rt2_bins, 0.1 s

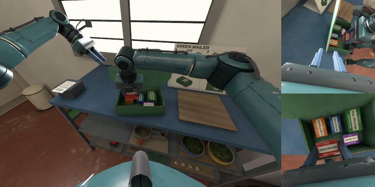R 485 45 931, 27 -1 -96, -2 -100 1, 58. L 601 198 1058, 0 -64 -77, -100 0 0, 32. Base. Head 0 40. Camera 114 0 1248, 77 0 -64, 0 -100 0

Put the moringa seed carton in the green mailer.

0 128 128 126 128 128 128 146 128 128 128 128 128 128 181 128 128 128 128 128
